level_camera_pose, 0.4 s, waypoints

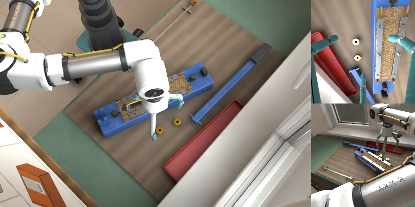R -42 1023 354, 1 100 3, 13 -3 99, 138, tips 0 -76 200, 66 38 200, -64 37 199. Base. Camera 1136, -4 93 36, 100 5 0
R490756338501600503513497599138t500500500i500500500m500500500 B500500500

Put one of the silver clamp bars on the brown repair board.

R488753348509600504591491541103t500518500i484491500m518489500
